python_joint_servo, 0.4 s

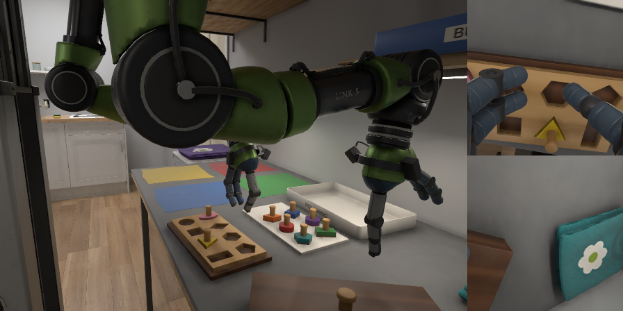R joints 0 -4 104 0 -112 0, 482 -221 947, 48 0 -88, 88 0 48, 126, tips 0 -75 146, 12 74 147, -12 74 147. L joints -15 -19 108 36 -75 106, 338 90 893, 2 3 -100, 11 -99 -3, 29, tips 0 24 145, 12 -23 147, -12 -22 146. Torso joints 787. Base. Camera 26 -508 1147, 43 88 -20, 90 -43 1
right.servo_j([0.000, -0.067, 1.820, -0.001, -1.952, 0.000])
right.gripper.move(0.126)
right.move_thumb(0.000, -0.075, 0.146)
right.move_index(0.012, 0.074, 0.147)
right.move_middle(-0.012, 0.074, 0.147)
left.servo_j([-0.268, -0.334, 1.886, 0.634, -1.310, 1.850])
left.gripper.move(0.029)
left.move_thumb(0.000, 0.024, 0.145)
left.move_index(0.012, -0.023, 0.147)
left.move_middle(-0.012, -0.022, 0.146)
torso.move(0.787)
base.move(0.000, 0.000, 0.000)

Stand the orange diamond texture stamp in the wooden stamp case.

right.servo_j([0.000, -0.068, 1.821, -0.001, -1.952, 0.000])
left.servo_j([-0.111, -0.083, 1.662, 0.687, -1.621, 1.516])
